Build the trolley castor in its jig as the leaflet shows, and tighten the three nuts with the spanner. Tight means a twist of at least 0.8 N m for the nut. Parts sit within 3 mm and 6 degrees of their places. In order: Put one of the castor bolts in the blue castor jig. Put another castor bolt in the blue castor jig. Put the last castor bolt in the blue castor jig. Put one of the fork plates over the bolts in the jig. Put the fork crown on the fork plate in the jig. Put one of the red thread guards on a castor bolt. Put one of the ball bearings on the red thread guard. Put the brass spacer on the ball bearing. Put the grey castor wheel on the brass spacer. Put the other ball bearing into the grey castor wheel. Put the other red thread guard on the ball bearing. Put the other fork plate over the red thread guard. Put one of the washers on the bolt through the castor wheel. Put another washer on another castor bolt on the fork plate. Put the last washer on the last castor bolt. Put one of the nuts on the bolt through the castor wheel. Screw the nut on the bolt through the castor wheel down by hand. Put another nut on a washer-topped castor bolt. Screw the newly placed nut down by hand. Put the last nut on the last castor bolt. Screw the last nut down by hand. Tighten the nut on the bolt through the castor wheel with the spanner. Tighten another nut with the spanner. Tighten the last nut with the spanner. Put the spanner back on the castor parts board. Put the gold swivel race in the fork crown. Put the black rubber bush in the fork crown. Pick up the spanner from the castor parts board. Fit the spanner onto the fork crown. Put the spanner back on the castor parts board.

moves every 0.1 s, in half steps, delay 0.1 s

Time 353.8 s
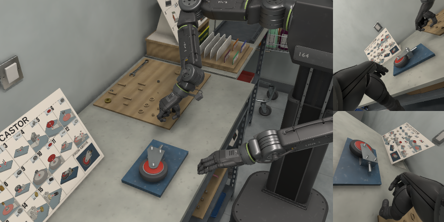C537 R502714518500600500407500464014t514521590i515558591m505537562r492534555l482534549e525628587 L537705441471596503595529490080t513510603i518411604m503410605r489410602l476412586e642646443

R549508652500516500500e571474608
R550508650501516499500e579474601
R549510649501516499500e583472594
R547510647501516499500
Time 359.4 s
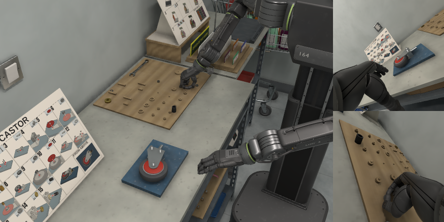C537 R523733597500600500400500493000t515533589i516541590m505537560r492534554l482533548e588636633 L537705441471596503595529490080t513510603i518411604m503410605r489410602l476412586e642646443

Rt501504498m500500498
Rt500499500i499504500m500500501r500500501l500501500
Rt500492501i499512501m500500504r500500502l500500502
Rt499488501i498516501m500500505r500500503l500500503
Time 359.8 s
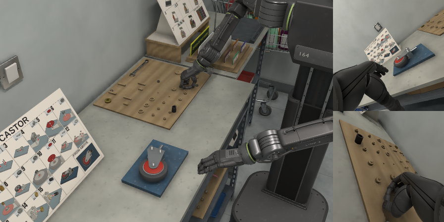C537 R524733597500600500400500493000t515533590i517542590m505537558r492534553l483533547e588636633 L537705441471596503595529490080t513510603i518411604m503410605r489410602l476412586e642646443

Ri497512501m500500503l500499502
Rt500492501i498506500
Rt500494501i499502500l500500501
hold
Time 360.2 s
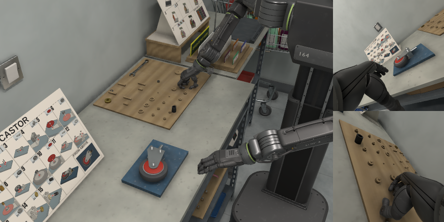C537 R523733597500600500400500493013t514522590i514557592m505537562r492533555l482533550e588636633 L537705441471596503595529490080t513510603i518411604m503410605r489410602l476412586e642646443

hold
hold
R506484500e494482502
R508470501t500500501e487464503
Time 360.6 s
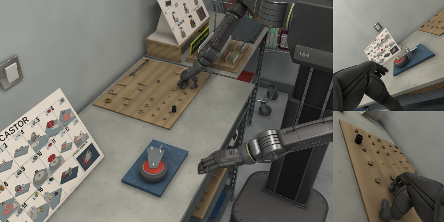C537 R523733597500600500400500493016t514518590i514558591m505537562r492533556l482533550e588636633 L537705441471596503595529490080t513510603i518411604m503410605r489410602l476412586e642646443

R510462499t500502500e483450505
R509464498e481450503
R507474499t500502499
hold
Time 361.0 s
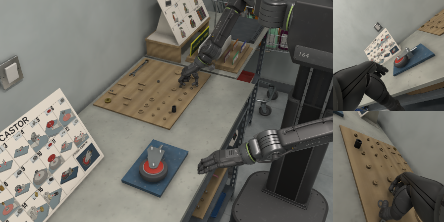C537 R525727597500600500400500493015t514519591i514558591m505537562r492533556l482533550e586629633 L537705441471596503595529490080t513510603i518411604m503410605r489410602l476412586e642646443

hold
hold
hold
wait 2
Re486490499
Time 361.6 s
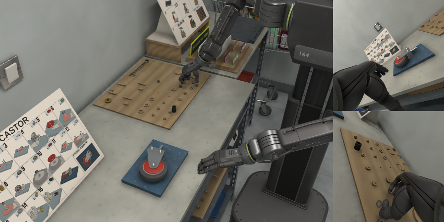C537 R525726597500600500400500493014t514520590i514558591m505537562r492533556l482533550e585627633 L537705441471596503595529490080t513510603i518411604m503410605r489410602l476412586e642646444

Re463478495
Re443466489
Re434460486
Re426460480
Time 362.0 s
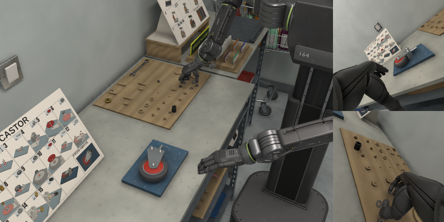C537 R525726597500600500400500493014t514520590i514558591m505537562r492533556l482533550e580623633 L537705441471596503595529490080t513510603i518411604m503410605r489410602l476412586e642646443

Re425462475
Re423466470
Re421466465
Re423472461
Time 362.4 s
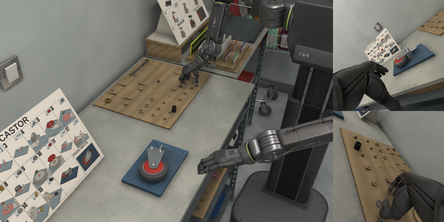C537 R525726597500600500400500493014t514520590i514558591m505537562r492533556l482533550e568616629 L537705441471596503595529490080t513510603i518411604m503410605r489410602l476412586e642646443

Re419474454
Re421478450
Re423482446
Re431490446
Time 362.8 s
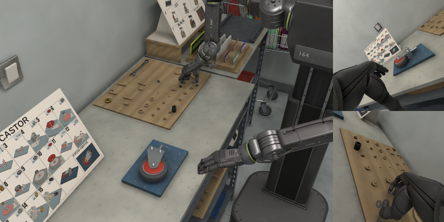C537 R525725597500600500400500493014t514520590i514558591m505537562r492533556l482533550e554611621 L537705441471596503595529490080t513510603i518411604m503410605r489410602l476412586e642646443

Re437494446
Re442498447
Re447500448
Re453502453
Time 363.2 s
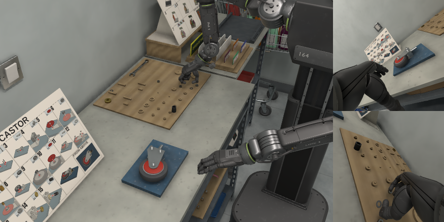C537 R525725597500600500400500493014t514520590i514558591m505537562r492533556l482533550e543609612 L537705441471596503595529489080t513510603i518411604m503410605r489410602l476412586e642646443

R507506502500508500500
R513516502501518501500
R515524502501524501500
R518526503500528500500
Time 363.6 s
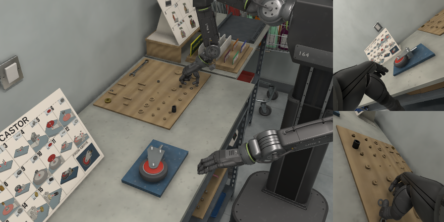C537 R526727597500600500400500499014t514520590i514558591m505537562r492533556l482533550e537611606 L537705441471596503595529490080t513510603i518411604m503410605r489410602l476412586e642646443

R514524501500522500500
R510518502
R504514502
R503512500
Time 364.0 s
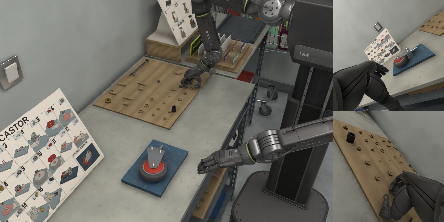C537 R528732597500600500401500511014t514520590i514558591m505537562r492533556l482533550e534617604 L537705441471596503595529490080t513510603i518411604m503410605r489410602l476412586e642646443

hold
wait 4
R501502501
hold
R503500500
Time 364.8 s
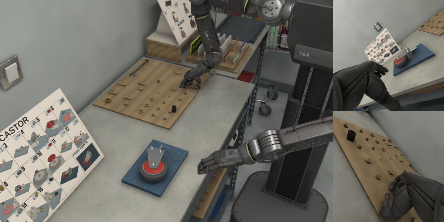C537 R528733597500600500401500511014t514520590i514558591m505537562r492533556l482533550e534618603 L537705441471596503595529490080t513510603i518411604m503410605r489410602l476412586e642646444

Ri500501501
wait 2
Rt500503500i500497501
Rt500505500i500496500
Ri500495500
Ri501495500
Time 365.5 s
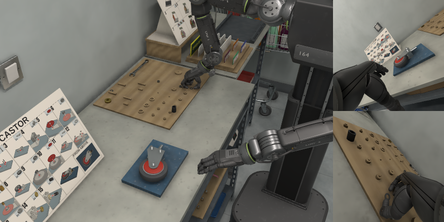C537 R528733597500600500401500511012t514522590i514557591m505537562r492533556l482533550e534618603 L537705441471596503595529490080t513510603i518411604m503410605r489410602l476412586e642646444

hold
Rt500501500i500496501
Rt500502500i500496500
Ri500496500
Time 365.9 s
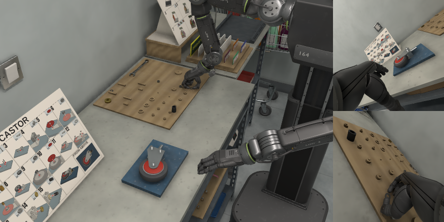C537 R528733597500600500401500511005t514526590i515551591m505537562r492533556l482533550e534618603 L537705441471596503595529490080t513510603i518411604m503410605r489410602l476412586e642646444

R501502501t500499500i500499500
Rt501502499i501498499m500500499r500500499l500500499
Rt501505498i501496498m500500497r500500497l500500498
R503500500t501506497i501495497l501500498
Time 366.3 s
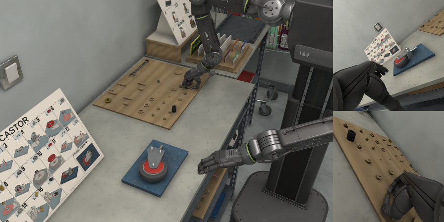C537 R528733597500600500401500511004t514526590i516549591m505537562r492533555l482533550e534618603 L537705441471596503595529490080t513510603i518411604m503410605r489410602l476412586e642646444

Rm500500497r500500497l501500498
Rt501507497i501493497m500500497l501500498
Rr500500498l500500498
Rm500500497r500500498l500500498
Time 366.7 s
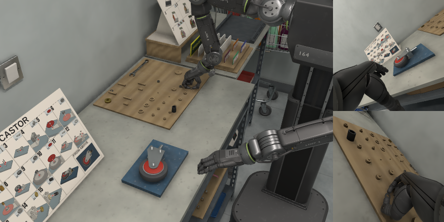C537 R528733597500600500401500511004t514526590i516549591m505537558r492533552l483533547e534618603 L537705441471596503595529490080t513510603i518411604m503410605r489410602l476412586e642646444

hold
Rm500500498r500500498l500501498
R503498500m500500498r500501498
R503496500
R503492500
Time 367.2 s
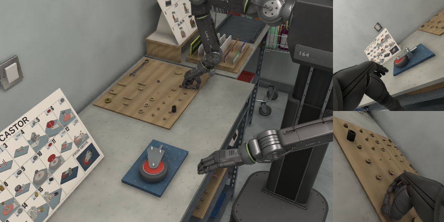C537 R528733597500600500401500511004t515526590i516549591m506537554r492534549l482534544e534618603 L537705441471596503595529490080t513510603i518411604m503410605r489410602l476412586e642646444

R503488500m500501499r500501499l500501499
R503486500
hold
hold
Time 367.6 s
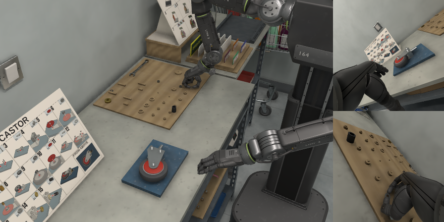C537 R528731597500600500401500511005t515526590i516549591m505538553r492535548l482535543e534617604 L537705441471596503595529490080t513510603i518411604m503410605r489410602l476412586e642646443

Rr499501499
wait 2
R504490502
R504480502
R503468500500498500500
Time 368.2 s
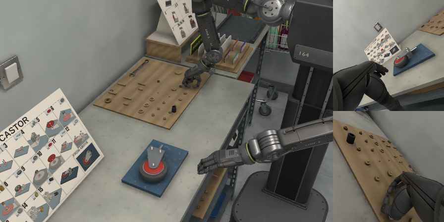C537 R528730597500600500401500511005t515526590i516549591m505538553r491536547l482535543e535616604 L537705441471596503595529490080t513510603i518411604m503410605r489410602l476412586e642646444

R502462496500496500500
R495462483500492500500
R492466464500490500500
R485474444500488500500
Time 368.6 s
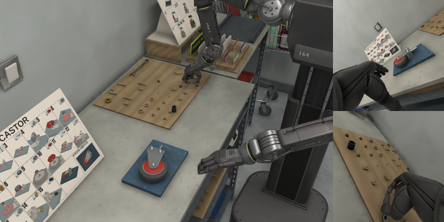C537 R527724595500600500400500508005t515526590i516549591m505538553r491536547l482535543e537610606 L537705441471596503595529490080t513510603i518411604m503410605r489410602l476412586e642646443

R482482428500488500500
R477488414500486500500
R474490401499484501500
R471490392499482501500
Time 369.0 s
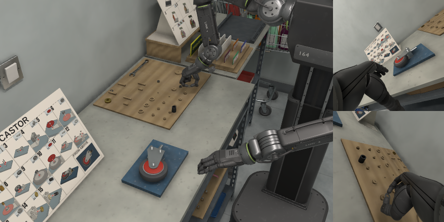C537 R523721582500600501400500500005t515526590i516549591m505538553r491536547l482535543e538607606 L537705441471596503595529490080t513510603i518411604m503410605r489410602l476412586e642646444

R469490386499480501500
R469490383499480499500
R469488380499480499500
R468488379499480501500
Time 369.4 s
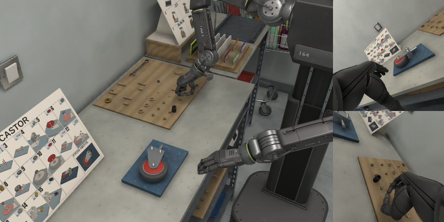C537 R518720562500600501401501489005t515526590i516549591m505538553r491536547l482535543e535611604 L537705441471596503595529490080t513510603i518411604m503410605r489410602l476412586e642646444

R467490377499478501500
R465490379499480501500
R465488379500480500500
R465488379499480501500
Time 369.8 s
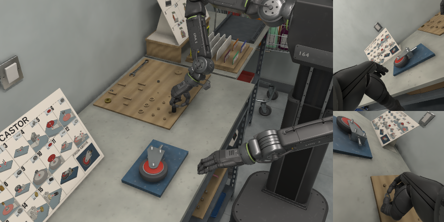C537 R511718540500600501403501476005t515526590i516549591m505538553r491536547l482535543e531619599 L537705441471596503595529490080t513510603i518411604m503410605r489410602l476412586e642646443

R466488380499480501500
R468490379499480501500
R468490379499480501500
R468490382499480501500
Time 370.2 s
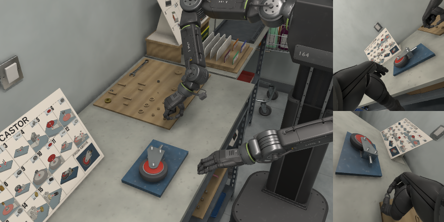C537 R505717518500600501406501465005t515526590i516549591m505538553r491536547l482535543e527629591 L537705441471596503595529490080t513510603i518411604m503410605r489410602l476412586e642646443

R468490385499480501500e480544429
R470488390499482501500
R472486399499482501500
R477488411499484501500
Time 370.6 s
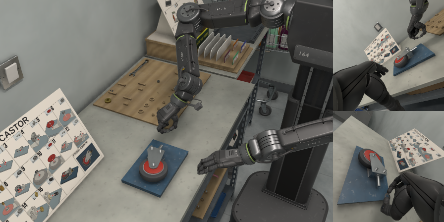C537 R499715498501600501411501454005t515526590i516549591m505538553r491536547l482535543e523638579 L537705441471596503595529490080t513510603i518411604m503410605r489410602l476412586e642646443

R479492422499486501500
R481496434499488501500
R484500442499490501500
R489508457
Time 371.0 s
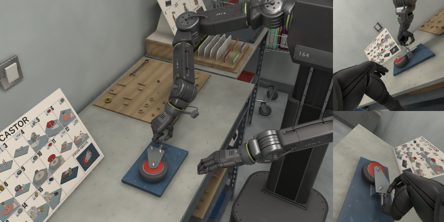C537 R495714484501600500416501446005t515526590i516549591m505538553r491536547l482535543e522642568 L537705441471596503595529490080t513510603i518411604m503410605r489410602l476412586e642645443

R493514471
R498512486
hold
hold
